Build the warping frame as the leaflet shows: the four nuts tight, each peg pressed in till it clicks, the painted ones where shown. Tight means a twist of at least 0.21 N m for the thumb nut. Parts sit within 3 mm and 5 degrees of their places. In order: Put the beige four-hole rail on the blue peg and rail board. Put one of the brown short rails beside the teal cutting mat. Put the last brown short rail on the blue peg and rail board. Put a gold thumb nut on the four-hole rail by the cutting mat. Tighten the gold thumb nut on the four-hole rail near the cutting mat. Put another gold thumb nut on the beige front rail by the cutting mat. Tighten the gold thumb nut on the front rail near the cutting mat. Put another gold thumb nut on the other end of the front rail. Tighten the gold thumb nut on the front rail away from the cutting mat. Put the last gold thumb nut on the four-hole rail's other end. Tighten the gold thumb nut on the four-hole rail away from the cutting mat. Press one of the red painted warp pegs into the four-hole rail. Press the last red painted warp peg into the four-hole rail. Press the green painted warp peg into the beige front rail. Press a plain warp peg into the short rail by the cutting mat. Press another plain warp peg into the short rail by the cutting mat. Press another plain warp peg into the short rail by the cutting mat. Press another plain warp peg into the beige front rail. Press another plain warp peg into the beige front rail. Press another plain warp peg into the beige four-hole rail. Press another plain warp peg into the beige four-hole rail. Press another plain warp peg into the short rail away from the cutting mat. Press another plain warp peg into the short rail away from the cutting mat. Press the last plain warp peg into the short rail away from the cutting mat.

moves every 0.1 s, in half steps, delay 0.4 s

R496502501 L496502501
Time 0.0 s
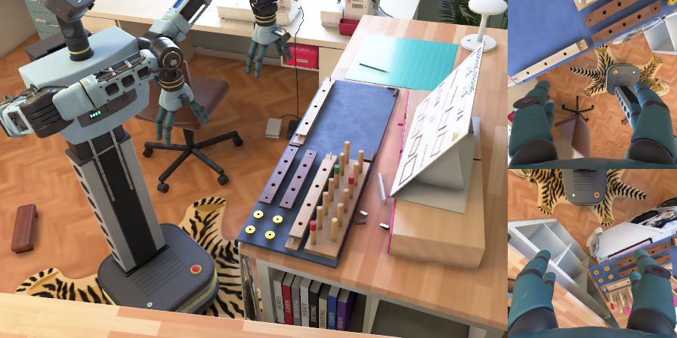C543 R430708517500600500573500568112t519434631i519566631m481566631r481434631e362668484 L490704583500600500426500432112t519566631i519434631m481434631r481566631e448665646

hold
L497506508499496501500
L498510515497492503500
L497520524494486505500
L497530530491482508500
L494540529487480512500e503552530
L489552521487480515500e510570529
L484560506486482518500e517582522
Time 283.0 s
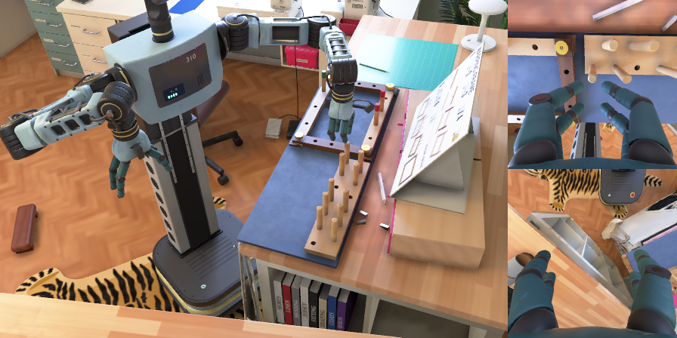C543 R409708472500600500578500562112t519434631i519566631m481566631r481434631e340685487 L540747546500600501462501407024t518520631i519480631m481480631r481520631e532704621

hold
L500512503499500501500
L500524503
L500534503
L500538503
L499536501
L499532501t500495500i500505500m500505500r500496500
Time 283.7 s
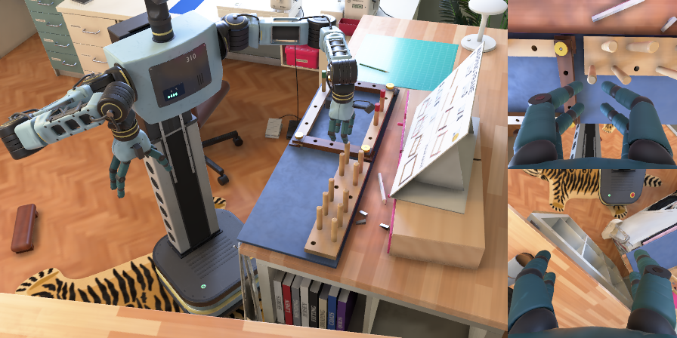C543 R410708472500600500578500562112t519434631i519566631m481566631r481434631e340685487 L540747546500600500462501407024t518520631i519480631m481480631r481520631e532704621

L499522501i500509500
Lt500495500i500504500m500505500r500496500
Lt500495500i500504500m500505500r500496500
Lt500499500i500499500m500505500r500496500
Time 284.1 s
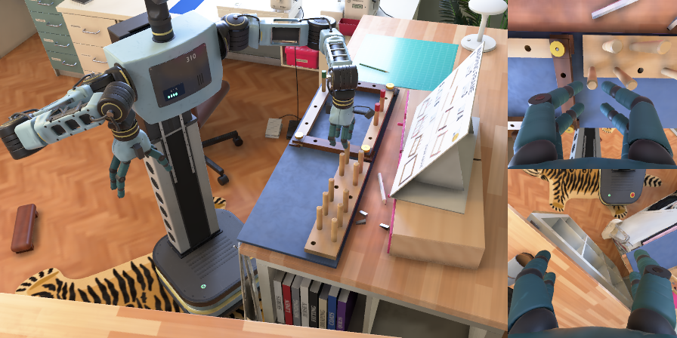C543 R410708472500600500578500562112t519434631i519566631m481566631r481434631e340685487 L541753546500600500462500407024t518520631i519480631m481480631r481520631e531706622

L500498503t500501500r500496500
L500492503t500493497i500510496m500508496r500492497
L500476503t500481491i500527486m500524486r500476487
L500462508t500471483i500540473m500535473r500465474
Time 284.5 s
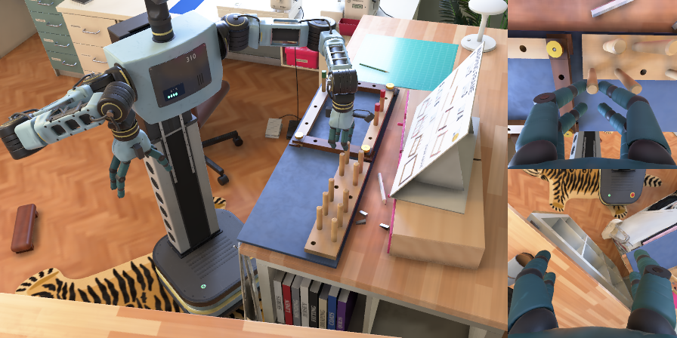C543 R410708472500600500578500562112t519434631i519566631m481566631r481434631e340685487 L540755546500600500462500407014t518515631i519485631m481486631r481516631e531707622

L514460542t500471482i500541470m500532474r500468474
L529466582501502499500t500475485i500538474m500528479r500471479
L541478617t500481491i500532482m500521487r500479487
L546488634i500531482m500520487
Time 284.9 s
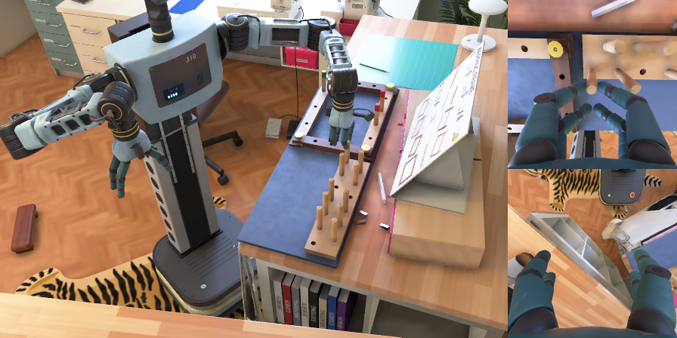C543 R410708472500600500578500562112t519434631i519566631m481566631r481434631e340685487 L541754546500600500462500407011t518512630i519486630m481495628r481507628e531706622

L550496641503500500500t500478488i500535478m500524483r500475483
L549500642t500475486i500538474m500528480r500472480
L551500643t500473484i500541470m500531476r500469476
L549502642503500500500t500472483i500542469m500532475r500468475
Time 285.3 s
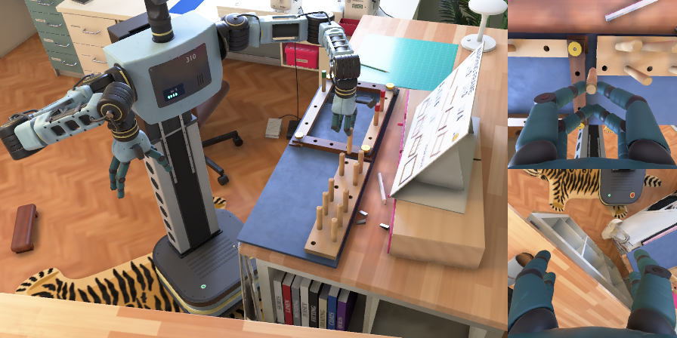C543 R409708472500600500578500562112t519434631i519566631m481566631r481434631e340685487 L544748555500600500462500408009t518511630i519486630m481496627r481506627e531704631

L549500642t500473483i500541469m500531475
L549502642504500499500t500477488i500536477m500525482r500474482
L549500642t500483492i500528484m500518489r500481489
L550502641t500488495i500521490m500511494r500489494
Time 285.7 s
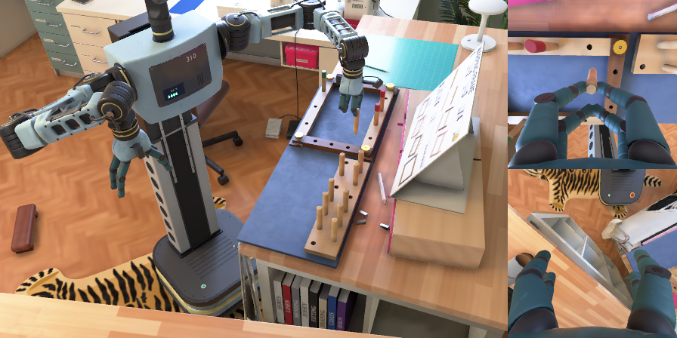C543 R410708472500600500578500562112t519434631i519566631m481566631r481434631e340685487 L552747578500600500462501408009t518511630i519487630m481496627r481506627e525700649

L549502642504500499500e455482549
L550500641t501485493i500525487m500515491r500484491e460490542
L547500641t501482491i500529483m500519488r500480488
L547500638t500479489i500533480m500523485r500477485
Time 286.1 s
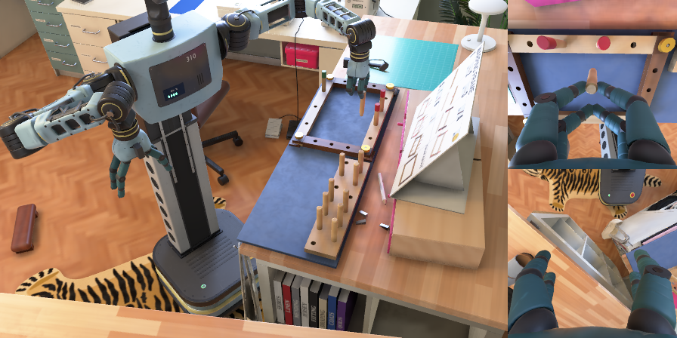C543 R410708472500600500578500562112t519434631i519566631m481566631r481434631e340685487 L561747601500600501462502408009t518511630i519486630m481496627r481506628e517696663

L542502629503500497500t500477488i500536477m500526482r500474482
L539502614t500475486i500539473m500528479r500471479
L528502588t500474485i500540471m500529477r500470477
L520500560i500539472m500529478
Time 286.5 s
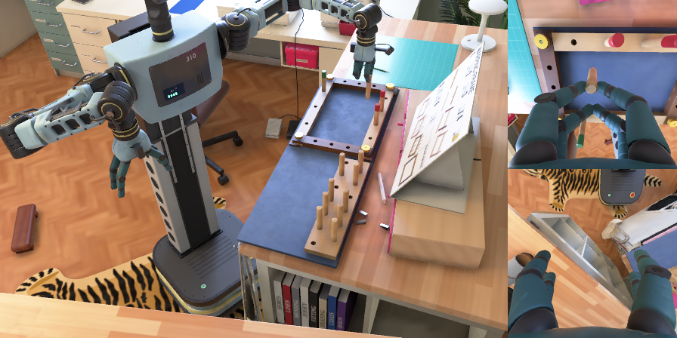C543 R410708472500600500578500562112t519434631i519566631m481566631r481434631e340685487 L569747623501600503461503408009t519512630i519486630m481496627r481506628e510694671

L510500534m500528478r500471478
Lt500477487i500536476m500526481r500473481
Lt500482491i500529483m500519488r500480488
Lt500488495i500521490m500511494r500488494
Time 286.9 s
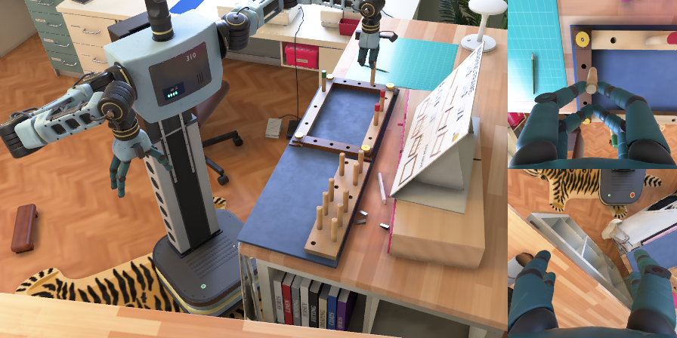C543 R410708472500600500578500562112t519434631i519566631m481566631r481434631e340685487 L576747642501600503461503408009t519511630i519487630m481496627r481506628e506692674

Lt500489496i500519491m500509495r500490495
Li500520491m500510495
hold
hold
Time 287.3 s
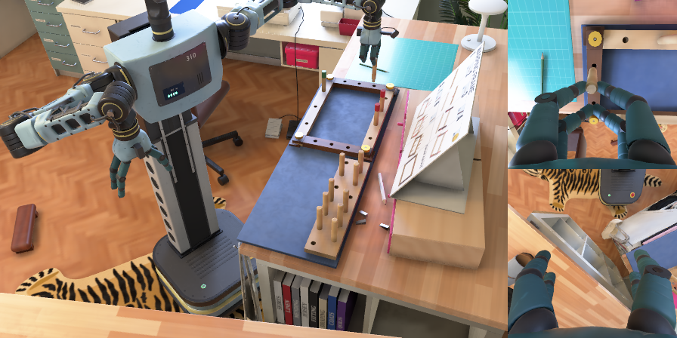C543 R410708472500600500578500562112t519434631i519566631m481566631r481434631e340685487 L577747646501600504461504408009t519511630i519487630m481496627r481506628e506692674

hold
L496500501i500519491m500509495r500490495
hold
hold
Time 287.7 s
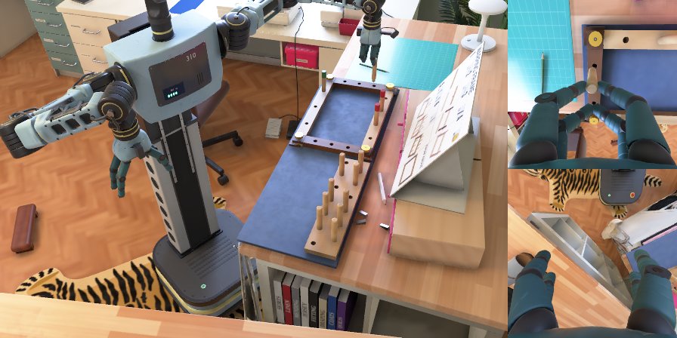C543 R410708472500600500578500562112t519434631i519566631m481566631r481434631e340685487 L577747647502600504461504408010t519512630i519486630m481495628r481507628e506692674

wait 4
L499502499
L500506494
L500508492
L502510490
L502512493
L500512497
L499514499
L497514500
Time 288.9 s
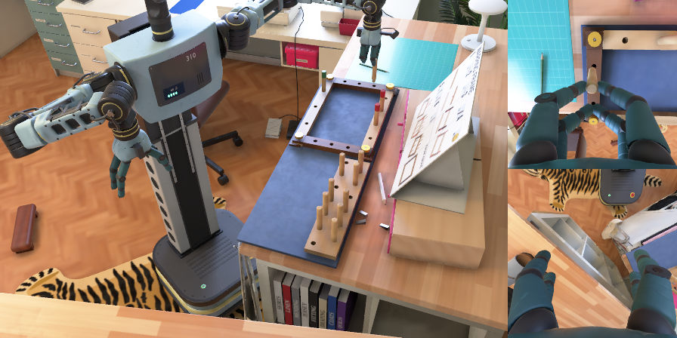C543 R410708472500600500578500562112t519434631i519566631m481566631r481434631e340685487 L577747646502600504461504408010t519512630i519486630m481495628r481507628e506692674

L497514500
L497514500
L497514500
L499514501
